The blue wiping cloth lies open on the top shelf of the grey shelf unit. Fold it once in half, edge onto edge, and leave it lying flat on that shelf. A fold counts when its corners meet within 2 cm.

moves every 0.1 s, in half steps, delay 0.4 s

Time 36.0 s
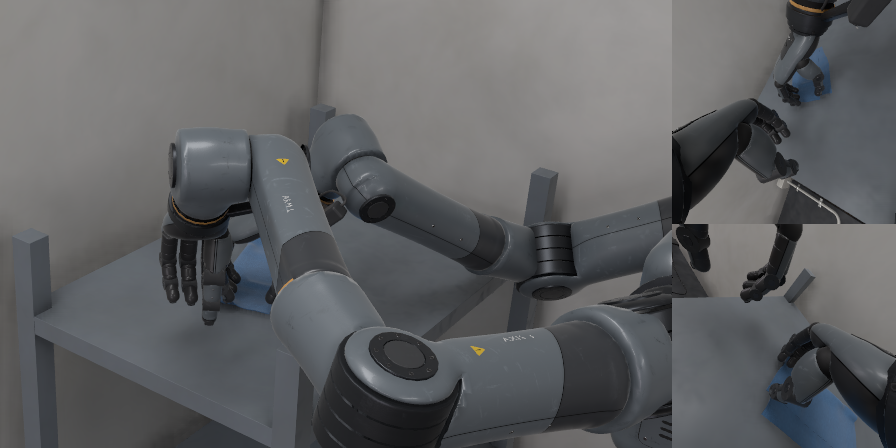C526 R487674557498600498401499510036t517520623i526573625m506574624r485573621e585671586 L477662525502600492529492405036t517479624i526427624m506427625r485427621e523623426

R499500502501504498500m500499500r500497500
R495504507501512498500t500504500i500498500
R495506507499514497500t500502500r500498500
R497508505499510497500t500502500i500499500
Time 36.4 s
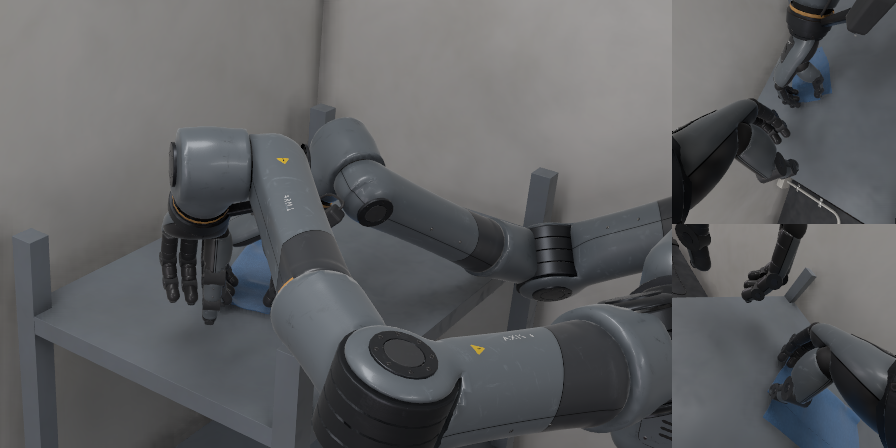C526 R486675557498600498401498510036t517520623i526573625m506574624r485573621e585672585 L477661525502600492529492405036t517479624i526427624m506427625r485427621e523623426

R498506503t501506499i500497500m500498500r500496500
R500508500500502500500t501500500i500500501m500501500r500499500
R502508501t500504499i500497499m500499500r500497500
R502508501t499498501i500500499m500499501r500502500
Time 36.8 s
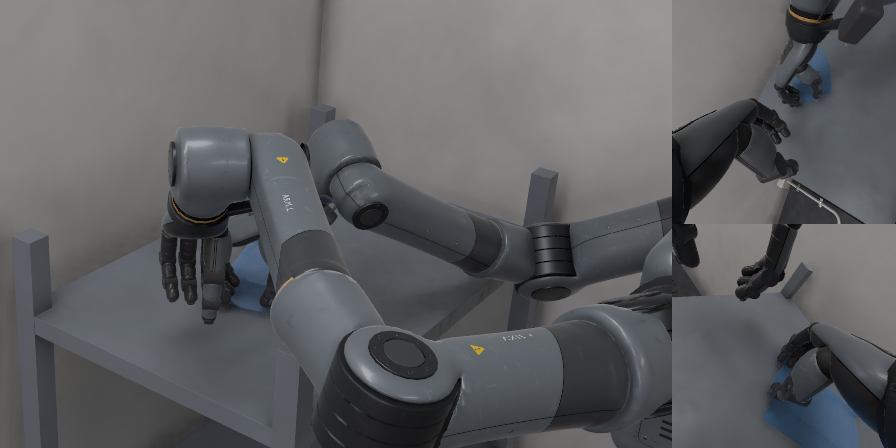C526 R486676558499600498401500517033t517522623i526571625m506573624r485570621e584671585 L477661525502600492529492405036t517479624i526427624m506427625r485427621e523623426

Rt500501500i500497499m500500501r500497500
Rt500505499i500497500m500499500
R500506500t501508499i500495500m500499500
Rt500506499r500498500
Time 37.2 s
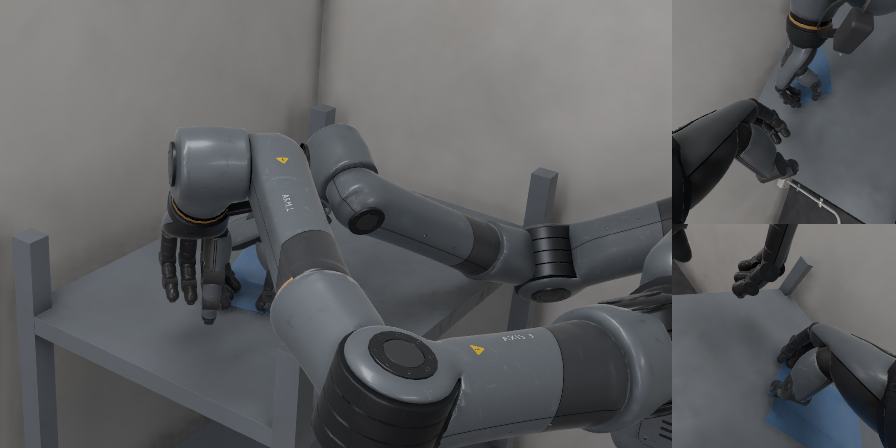C526 R485677558499600498402500519029t517525623i526569624m506572624r486568621e584672584 L477661525502600492529492405036t517479624i526427624m506427625r485427621e523623426

Rt500501500r500498500
Rm500499500r500498500
Rt500497501m500499501r500498500
Rt500501500i500499500m500498500
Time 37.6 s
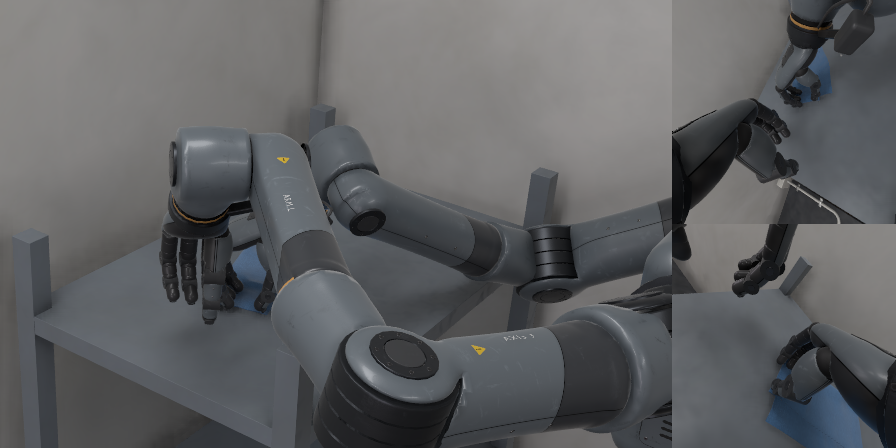C526 R485677558499600498402499519021t517530622i525565624m506570624r486566621e584672584 L477661525502600492529492405036t517479624i526427624m506427625r485427621e523623426

Rt500506498i500496499m500498500
R500506500t501509498i500495499m500497500r500499500
Rt501508498
R500506500i500497500m500498500r500499500
Rt500503500i500497500m500498501r500498500
R502506501t500502500r500498500
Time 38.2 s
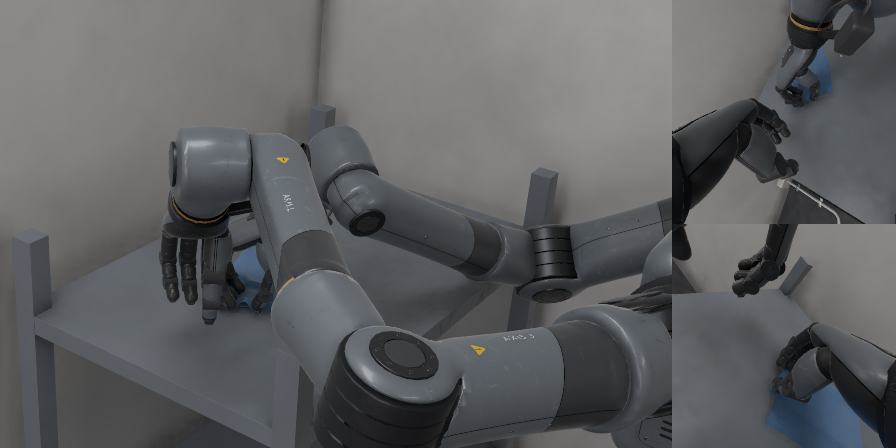C526 R485677558499600498402500519017t517532622i525563624m506568623r486563621e584672584 L477661525502600492529492405036t517479624i526427624m506427625r485427621e523623426

Rt500503500i500498500m500499501r500497500
Rt500503499i500498499m500499500r500497500
R500508500t500503499i500497499m500499500
Rm500499501r500498500
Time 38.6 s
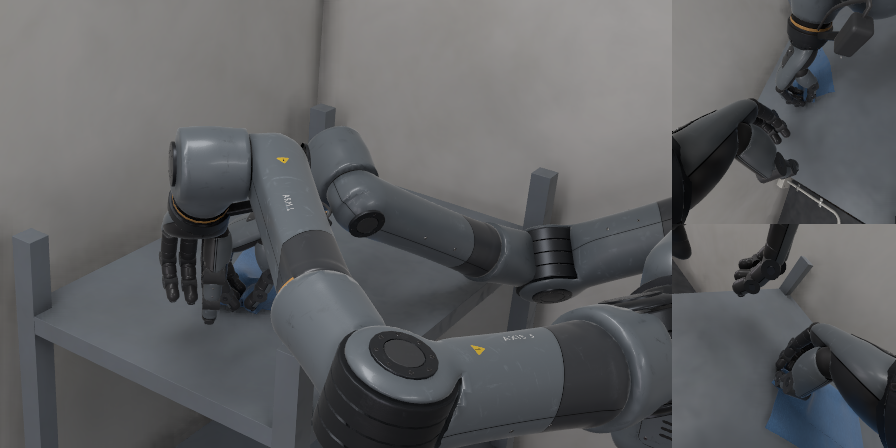C526 R485677558499600498402499519005t518539620i525558623m506564623r486562621e584672584 L477661525502600492529492405036t517479624i526427624m506427625r485427621e523623426

Ri500498500
hold
Rt500502500m500500501r500499500
Ri500498500
